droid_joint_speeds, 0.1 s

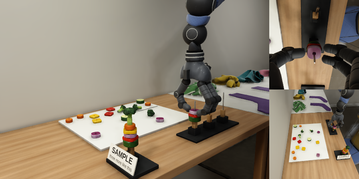R joints 120 35 -118 134 -66 12 25, 545 -136 86, -2 1 -100, -94 35 2, 39, tips 0 -32 158, 15 30 160, -15 30 160. Torso joints 627. Camera 291 642 349, 52 -82 -21, -85 -53 -4

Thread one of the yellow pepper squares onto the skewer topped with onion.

[0.10, 0.03, 0.07, 0.01, -0.05, 0.13, 0.00, 0.74, 0.000, 0.000, 0.000, 0.000, 0.000, 0.000, 0.000, 0.000, 0.000, 0.000]
